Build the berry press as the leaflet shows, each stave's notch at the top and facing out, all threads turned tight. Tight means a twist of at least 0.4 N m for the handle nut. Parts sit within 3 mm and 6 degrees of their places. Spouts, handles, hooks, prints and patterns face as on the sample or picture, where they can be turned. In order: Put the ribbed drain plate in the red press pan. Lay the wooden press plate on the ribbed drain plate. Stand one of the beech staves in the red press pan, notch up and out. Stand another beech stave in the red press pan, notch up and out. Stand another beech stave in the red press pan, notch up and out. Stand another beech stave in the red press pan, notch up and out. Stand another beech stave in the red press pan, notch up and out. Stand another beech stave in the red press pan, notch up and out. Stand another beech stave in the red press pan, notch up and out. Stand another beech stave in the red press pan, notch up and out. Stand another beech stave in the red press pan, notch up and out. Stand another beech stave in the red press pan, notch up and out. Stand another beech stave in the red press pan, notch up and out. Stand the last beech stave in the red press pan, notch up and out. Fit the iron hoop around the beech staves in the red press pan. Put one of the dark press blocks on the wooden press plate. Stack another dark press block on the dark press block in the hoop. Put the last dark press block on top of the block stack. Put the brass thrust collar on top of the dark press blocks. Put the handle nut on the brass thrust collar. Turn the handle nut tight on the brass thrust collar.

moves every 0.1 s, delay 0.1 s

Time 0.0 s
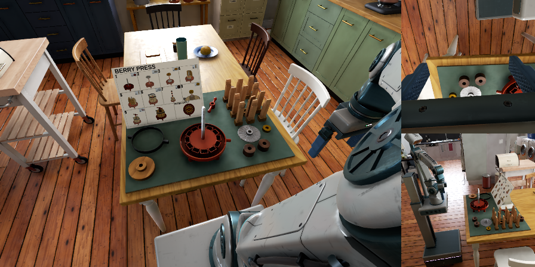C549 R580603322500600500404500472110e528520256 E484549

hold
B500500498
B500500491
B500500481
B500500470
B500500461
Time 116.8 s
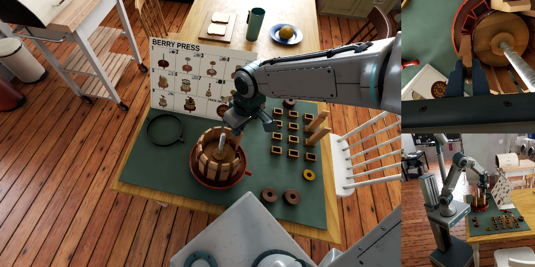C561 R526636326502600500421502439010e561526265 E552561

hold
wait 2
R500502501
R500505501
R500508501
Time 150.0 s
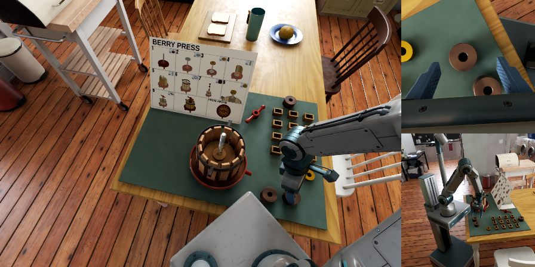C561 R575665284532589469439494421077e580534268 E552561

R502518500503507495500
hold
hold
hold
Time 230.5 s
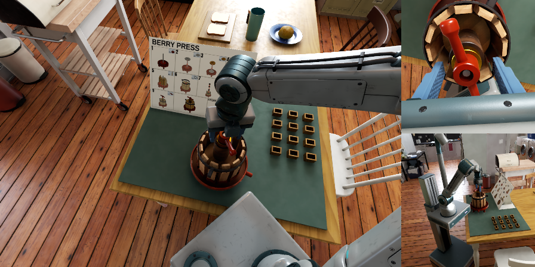C561 R514626315502600501599498513066e581535269 E552561

R500499500501523500500
R499498500501529500500
R500498499500529500462
R500499500500530501500
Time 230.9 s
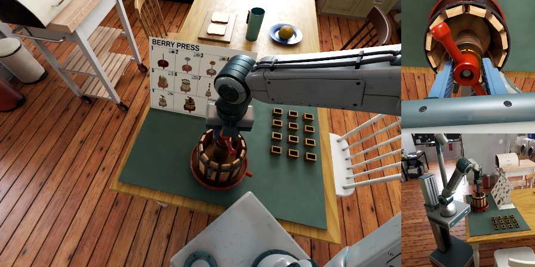C560 R514626315503600502599498487038e577531266 E552561

R501499500500530500500
R501501500500526500500
R501504500500520500500
R501506500501517500500
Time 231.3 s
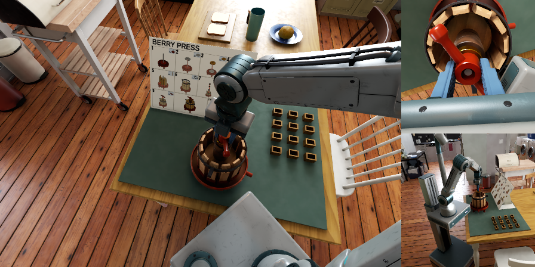C560 R513626315502600501586499449032e571527263 E552561

R501509500501517500500
R501510500500523500500
R501510500500526501500
R501509500500519501500
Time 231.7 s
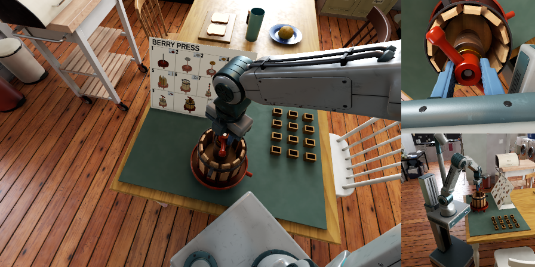C560 R513626315503600502569499428033e566525261 E552561

hold
hold
hold
R501509500500511501500
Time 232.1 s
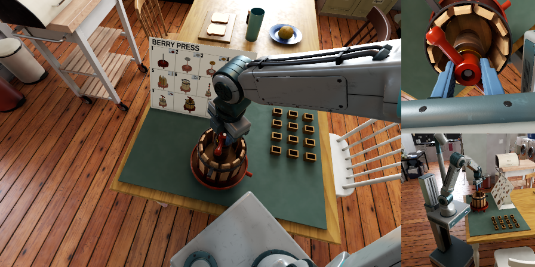C560 R513626315503600501556500417032e564524260 E552561

R501509500500520501500
R501509500500517501500
hold
hold
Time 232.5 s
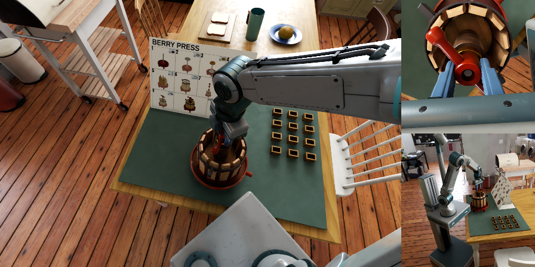C560 R513626316503600501540500408032e562523258 E552561

hold
R500509500501511501500
R500509500501520501500
R500509500501517501500
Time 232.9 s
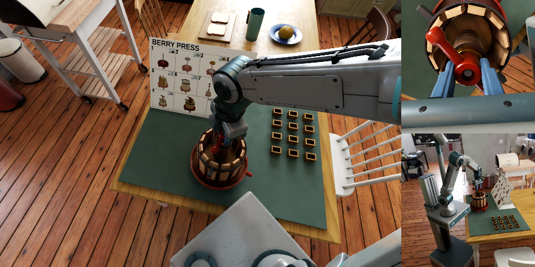C560 R513626315503600501534500406032e561523258 E552561

hold
hold
R501509500500502501500
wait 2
R500509500500510501500
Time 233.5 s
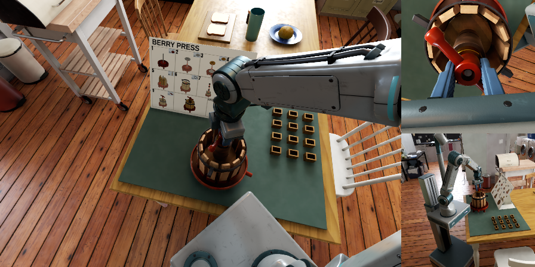C560 R513626316503600501521501402032e559522257 E552561

R500509500500516501500
R500509500500514501500
hold
R500509500501505501500
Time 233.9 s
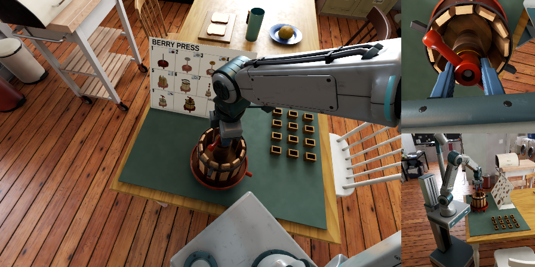C560 R513626315503600501510500400033e558522257 E552561

hold
hold
R500508500501507500500
R500508500501510500500
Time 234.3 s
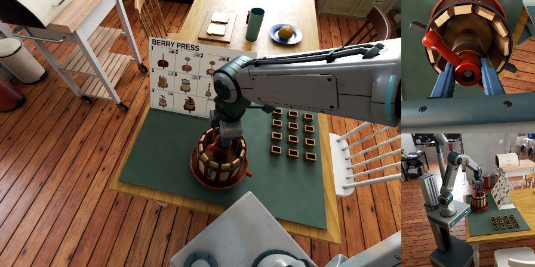C560 R513626315502600501508501400033e558522257 E552561

R500508500501510500500
hold
hold
R500505500
R500502500501505500510
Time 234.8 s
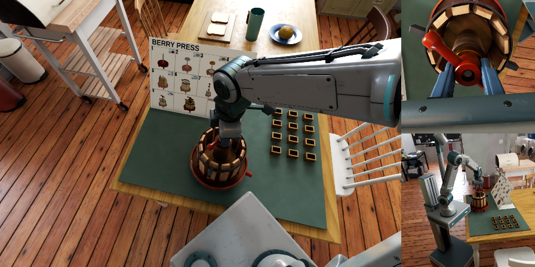C560 R513626315502600501503501400033e557522256 E552561

R500501500501505500506
hold
hold
R500499499501500500500
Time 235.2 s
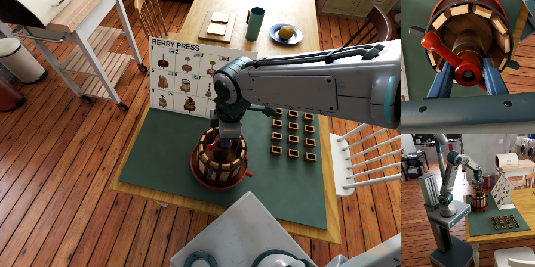C561 R513627315502600501500501400039e557521255 E552561

R500497500500496500500
R500494500500492500516
R500489500500492500500
R501483499500493500500
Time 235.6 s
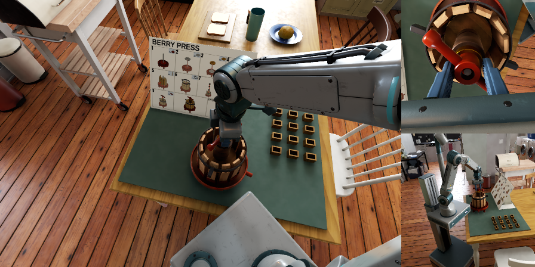C561 R513625315502600502505501400048e557521254 E552561

R502471495
R503462492
R505464485
R506474480
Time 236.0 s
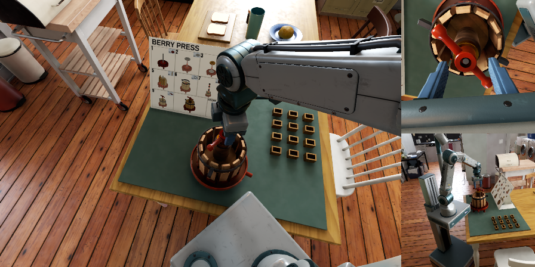C561 R514615313502600502510501401055e553518244 E552561

R507480479e433497445
R506480479500499500500e446503454
R507479480e466505462
R507484484e481505474
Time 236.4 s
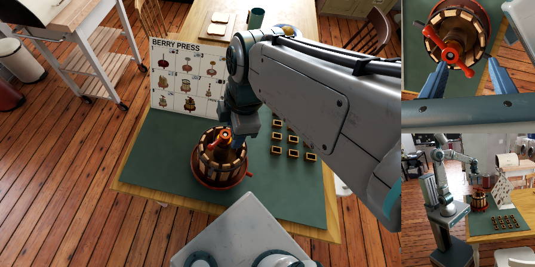C561 R517605305502600502510501401055e531516223 E552561

R503492492
hold
hold
hold
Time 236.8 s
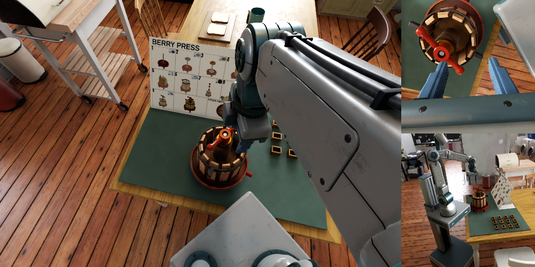C561 R518600301502600502511501401055e525517216 E552561

hold
hold
hold
hold
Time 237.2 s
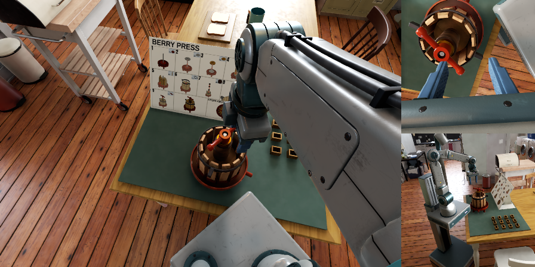C561 R518600301502600501511501401055e525517217 E552561

hold
hold
hold
hold
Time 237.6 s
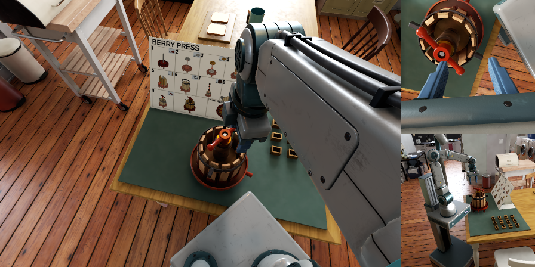C561 R518600301502600501511501401055e525517217 E552561

done
